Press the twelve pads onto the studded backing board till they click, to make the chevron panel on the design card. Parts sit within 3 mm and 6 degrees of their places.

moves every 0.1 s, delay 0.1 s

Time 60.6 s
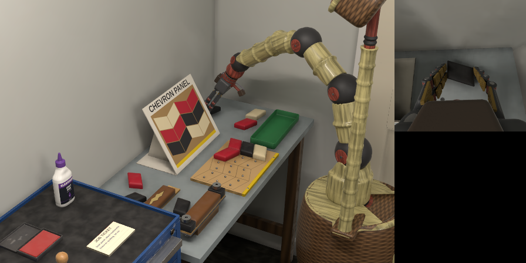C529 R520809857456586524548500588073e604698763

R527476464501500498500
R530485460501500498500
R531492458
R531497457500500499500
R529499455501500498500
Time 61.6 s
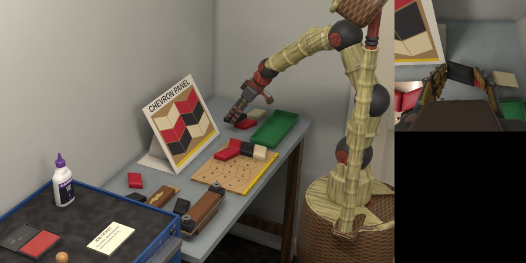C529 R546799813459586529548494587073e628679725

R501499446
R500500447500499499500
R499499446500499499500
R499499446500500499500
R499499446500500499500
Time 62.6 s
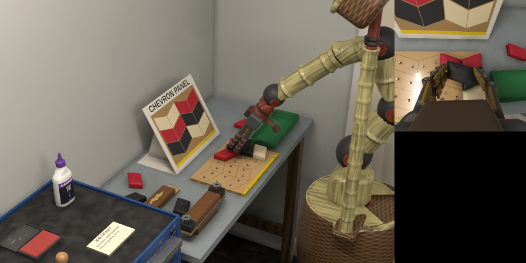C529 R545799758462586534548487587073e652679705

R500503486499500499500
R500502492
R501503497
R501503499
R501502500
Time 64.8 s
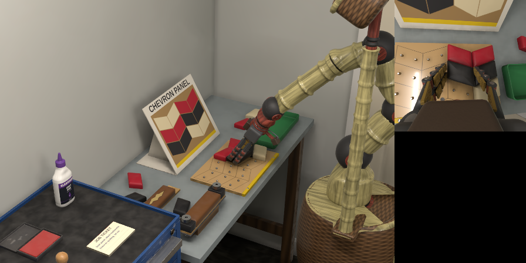C529 R545808754463586536549485586073e648682706

hold
hold
R501499501
hold
hold
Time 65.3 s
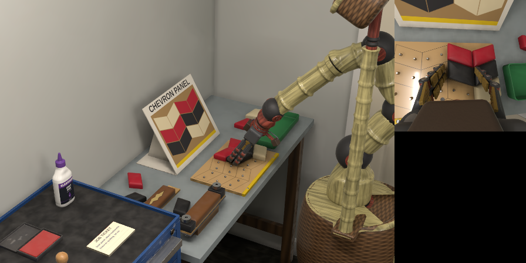C529 R545808754463586536549485586081e648682706

hold
R501487501497500499500
R501478504494500498500
R503481515493500497500
R506491526493501496500
R507499530494501497500
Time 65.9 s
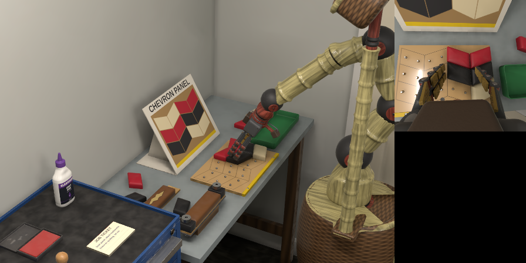C529 R545803756465589530548490587081e647677706

R507505526495500498500
R506511517
R504515509
R504517504
R504521505
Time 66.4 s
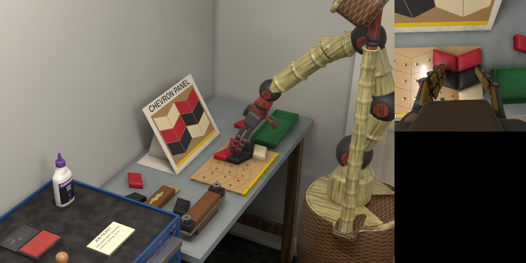C529 R547805766467592522548497588083e640675709

R505521506
R505520506504502497507
R503520503504500497500
hold
hold
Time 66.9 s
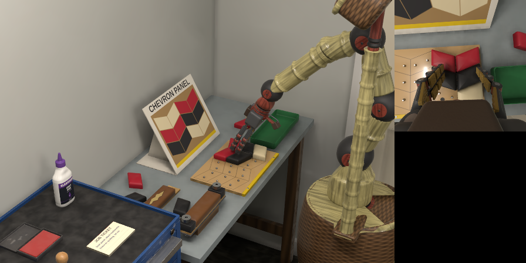C529 R548805767466592521550499586087e638674710

R501520499504498497490
hold
hold
R500508496
R499497496
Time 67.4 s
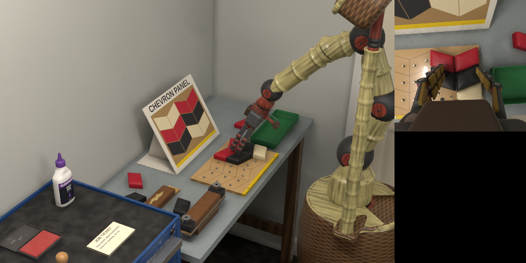C529 R548805768466592521550499586086e638674710

R502491504504498497507
R507485518
R511486530503499500500
R514491540502498501507
R514495547501498502500
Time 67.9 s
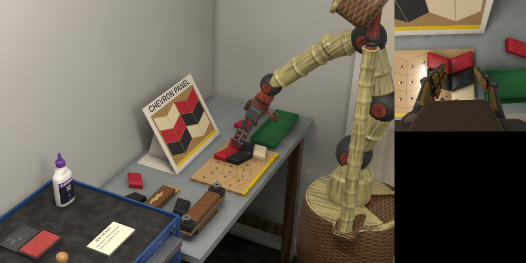C529 R550801776467592522547496588078e640674710

R514497548501498501500
R514498547501498501500
R514498546501498501500
R514498546501498502500
R514498546501498502500
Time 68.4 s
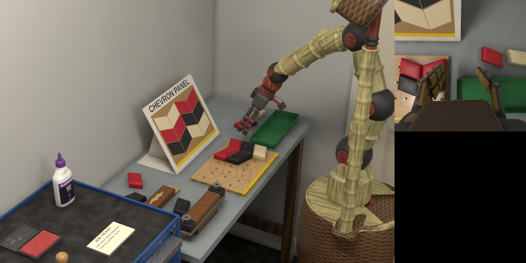C529 R556800798464591520544498590085e635675717

R514499546501498501500
R513499546501498501500
R513499546501498501500
R513499545501498502500
R513499545
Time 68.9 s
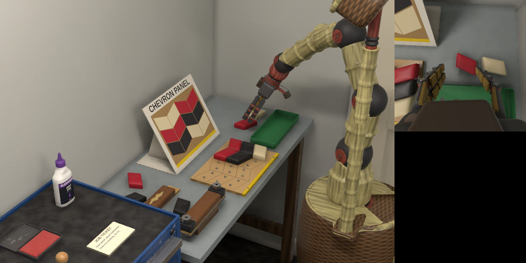C529 R564800825459590518539499592085e630680735

R513499544501499502500
R512500541501498502500
R511502537501498501500
R508503526501498501500
R505503516
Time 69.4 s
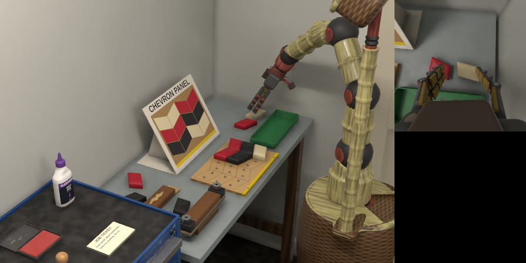C529 R570801846456588516535501594085e628685750

R502501507
R501500502
hold
hold
hold
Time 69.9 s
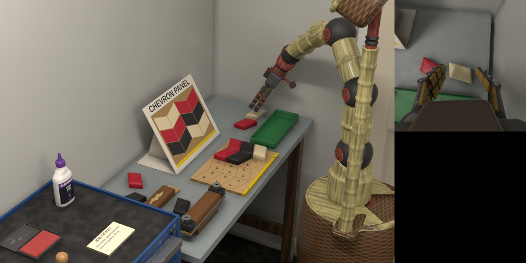C529 R571802850455588516535500594085e628686752

R500498499
hold
R499498498
R499498497
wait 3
R502507498
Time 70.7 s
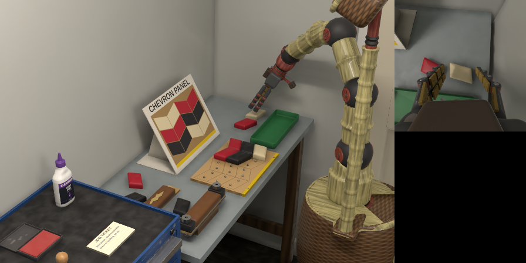C529 R571802849455588516535500594085e628686752

R502516498501499501500
R501520498
R499516499
R498511500
R498508499
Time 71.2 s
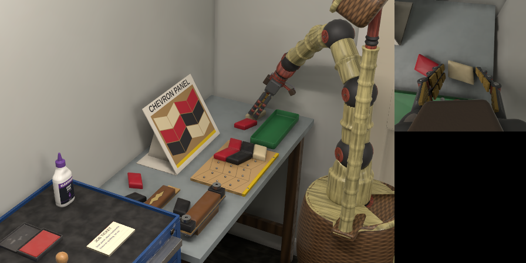C529 R571811849455588516534500594085e627689755

hold
hold
hold
R501498499500500500477
hold
hold
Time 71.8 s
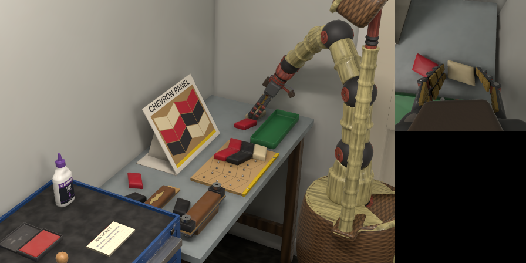C529 R570812849455588517534500594085e627690756

R500499499
hold
hold
hold
hold
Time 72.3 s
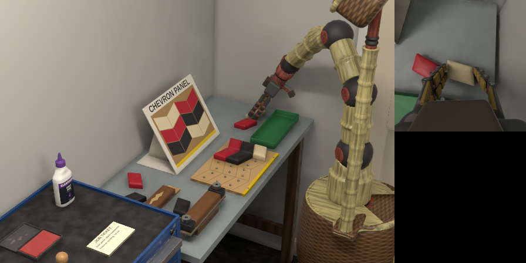C529 R570812849454588516534500594074e627690756

hold
hold
R499489493
R498478485501501499500
R497469474
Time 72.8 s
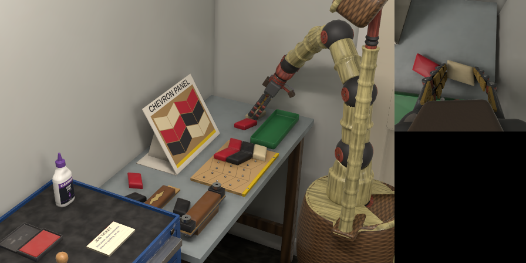C529 R570810848455588517534500594073e628687752

R496470463501502499500
R495478455501502499500
R494487450501502499500
R494494448501502499500
R494497446501502500500
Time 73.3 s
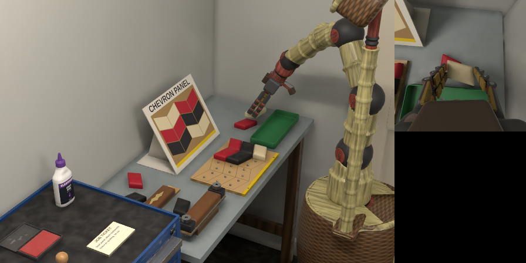C529 R568800829457588521538496593073e631680734

R494498446501502500500
R494499446500502499500
R494499447500501499500
R493499447500501499500
R494499447501502500500
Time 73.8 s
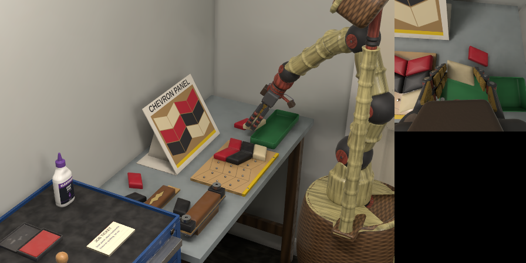C529 R564799801460588525541493591073e638676713

R494499447501502500500
R494499447500501500500
R493498447500501500500
R493499446500502500500e527503490
R493499446500502499500
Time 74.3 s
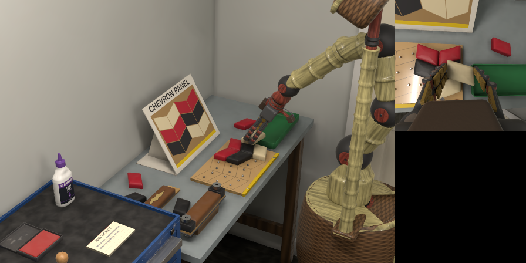C529 R560799773462587530545489589073e651674700

R494501451500501499500
R495502459500501500500
R496504470499501500500
R497503479499501500500
R499503487
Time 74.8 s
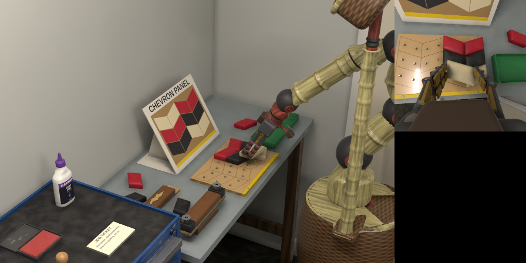C529 R557800751464587534548486587073e663678701

R500503493
R501503497
R501502499
R501502500
hold
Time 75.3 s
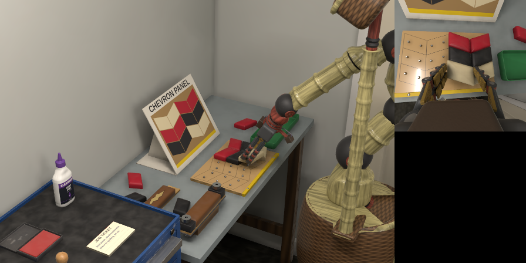C529 R556803747464587533548487587073e662679703

hold
hold
R502499500
Re502506500
R502499501501500500500
R503500501501500499500
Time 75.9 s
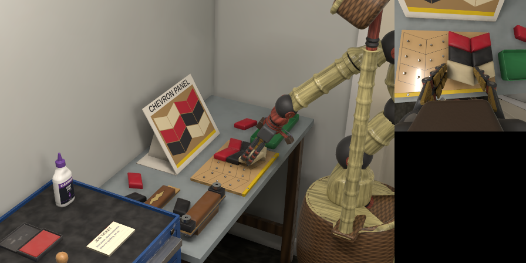C529 R556803747464587533548487586073e662680703

R503505500
R502510500
R501510500
R501506500
hold
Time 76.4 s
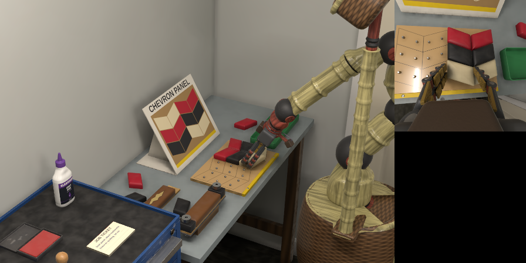C529 R557808747465587534548485586073e660681704

R502500501
hold
hold
R502500500501500500510
R502500500501500500508
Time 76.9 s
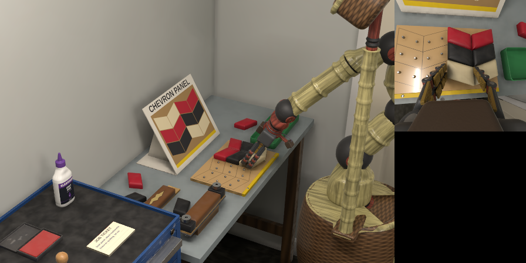C529 R557808747465587534548486586073e660681704

hold
hold
R501500501
hold
hold
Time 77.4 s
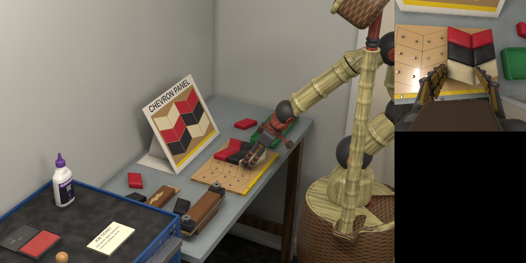C529 R557808747465587535548485586081e660681704

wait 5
R502499501
hold
R502499501
hold
hold
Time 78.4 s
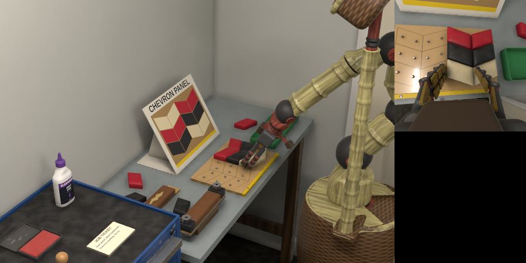C529 R557808747465587535548485586081e660681704

R502489501497501499500
R502480504494501498500
R502481515493501497500
R505490526493500497500
R506499531494500497500
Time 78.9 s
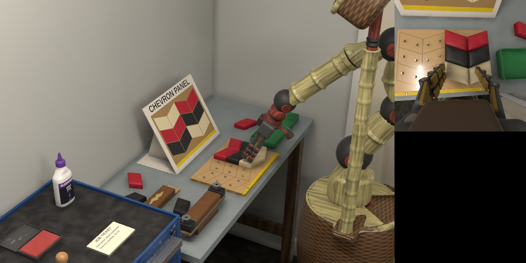C529 R558802752468591526548492587081e657676702

R506505528496501498500
R505511518498501499500
R505515508
R505519505
R505522506
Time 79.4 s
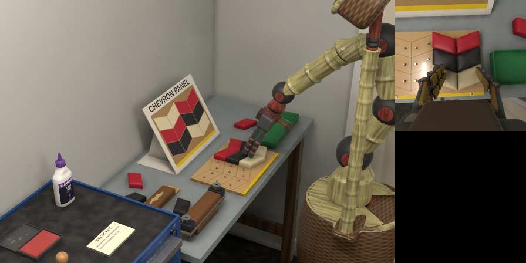C529 R559805760468593520548498587083e650674703

R505522506
hold
hold
hold
hold
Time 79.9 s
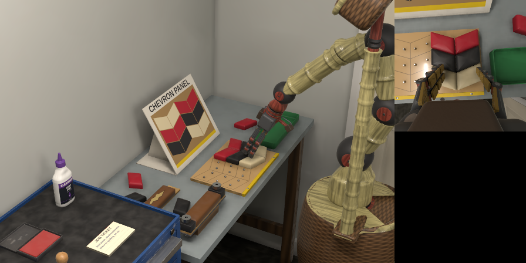C529 R560805760468593519550499586088e648674704

hold
hold
hold
R500522497504496497504
R498515494504496497509
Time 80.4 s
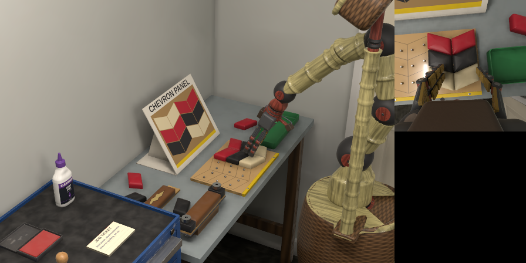C529 R561805762468593520551499586086e648674704

R498503492
R494494489
R489487487
R481484485
R469488479503500501500
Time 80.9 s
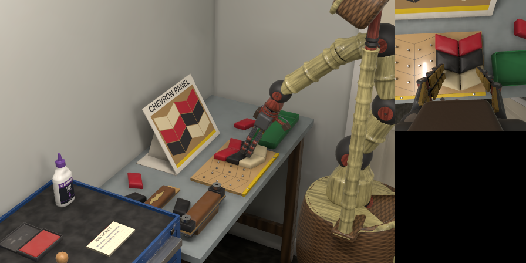C529 R555802757470593521549496587086e650674704

R461494475
R458497473500500502500
R457498471
R457498471500499502500
R457498471499499502500
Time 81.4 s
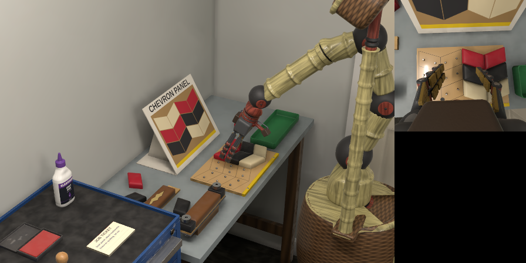C529 R532800743469592524549494587086e637675709

R458498471499500503500
R457498472499500503500
R457499472
R457499473499500502500
R457499473499500503500
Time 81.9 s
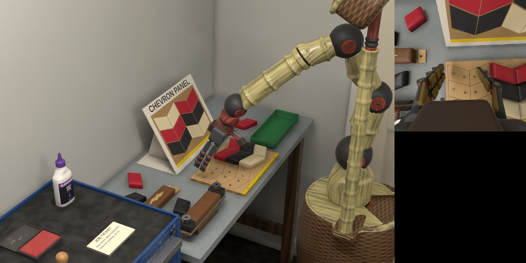C529 R509800728466591524549495587086e619677709

R456498474
R456498475499499502500
R455498476499499502500
R454498478500500503500
R454498479500500503500
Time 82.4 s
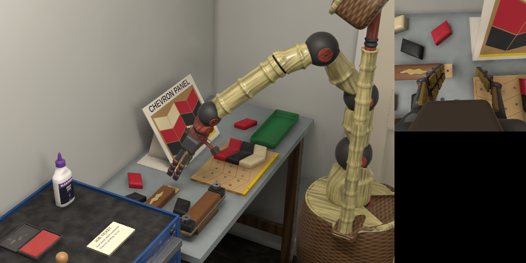C529 R487801715464590524549496587086e603682706

R454498479
R453498480499500502500
R453497480500500503500
R453497480
R454497480500499503500
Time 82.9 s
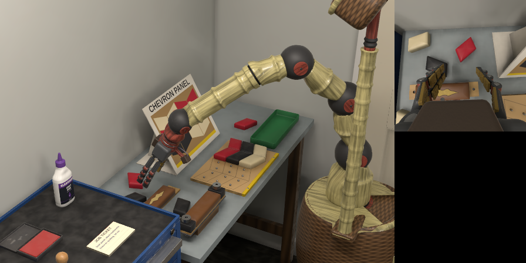C529 R461801704462589525549497587086e584691701

R453498480
R454498479499500503500
R454498480500500503500
R454498480
R456499481500499503500
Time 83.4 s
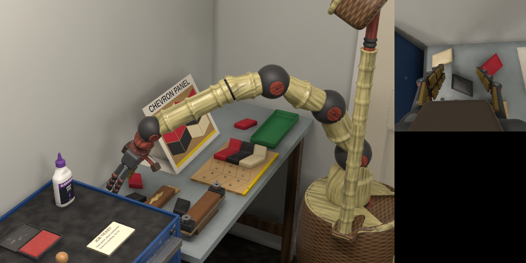C529 R433801692460588525549498587086e561708694

R461501483
R471502488500500503500
R481502492
R490501496
R496499498
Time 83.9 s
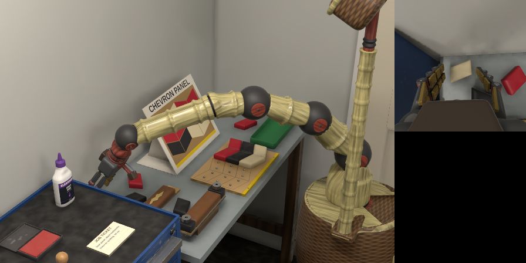C529 R419803686458587525549499587086e551720690

R499499500
hold
hold
hold
hold
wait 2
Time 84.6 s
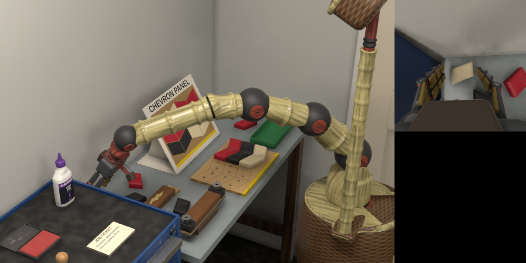C529 R418803686457587525549499587086e550722690

R502497500
hold
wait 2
R504507503500499501500
R505515506500498501500
R504519506
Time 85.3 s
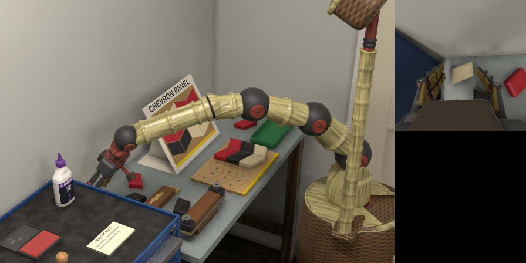C529 R418805687456587525548500588086e550721691

R500515504
R499512502
R500507501
R501501500
hold
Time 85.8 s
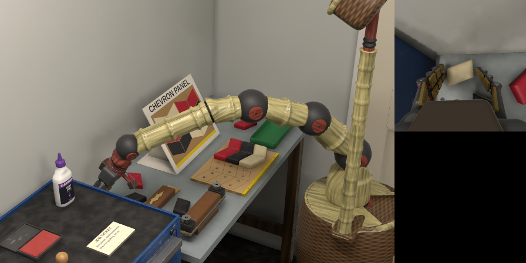C529 R418813688456586524548500588086e549724691

hold
R501498501499500500476
hold
hold
R502498500
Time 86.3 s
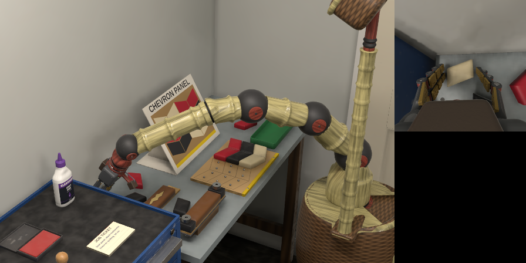C529 R418813688456587523548500588086e549724691

hold
hold
hold
hold
hold
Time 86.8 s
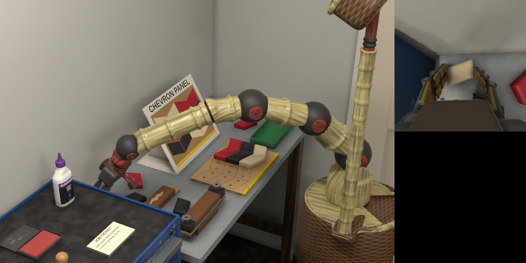C529 R418813688456587523548500588073e549724691

hold
hold
hold
R507488502
R514477504501500500500
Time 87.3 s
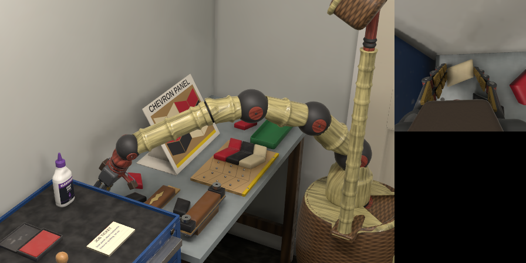C529 R418813688456587523548500588073e549724691

R525468508
R535469511501500499500
R543476514501500499500
R547484515502501499500
R549493516502501498500
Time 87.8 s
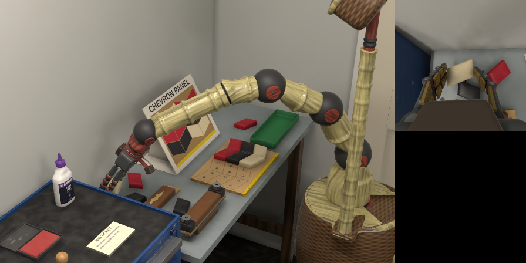C529 R434800693455586525547499588073e562707694

R549497516
R550499516501501498500
R550499516502501498500
R550499516
R550499516502500498500
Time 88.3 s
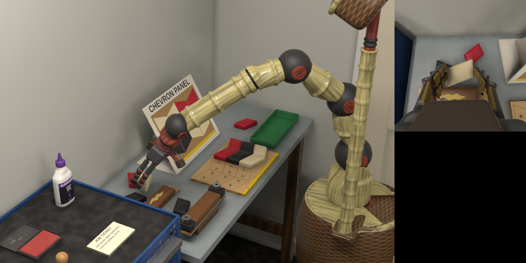C529 R462799702457586528548496588073e585691699

R549499518
R548499521502501498500
R547499524
R545499526501501498500
R543499529501501498500
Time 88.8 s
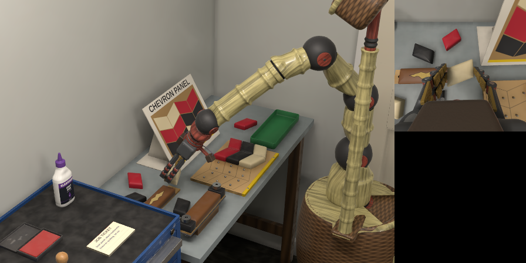C529 R485799711458586530548493588073e601684703

R542498532502501498500
R540498534
R540499535502500499500
R539499535502501499500
R539499534502501499500
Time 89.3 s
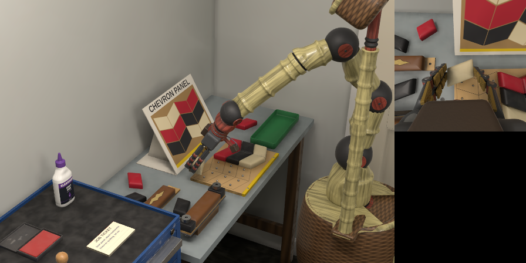C529 R508799730460586532548490587073e623679708

R535500531502501499500
R530502528502501498500
R523503521
R516503515502500499500
R511502509
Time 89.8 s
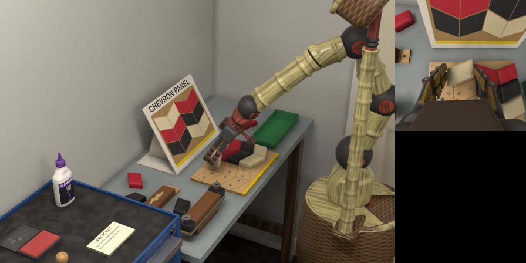C529 R522801742461586533548488587073e632677709

R506501505
R503502502
R502503501
hold
R501500500
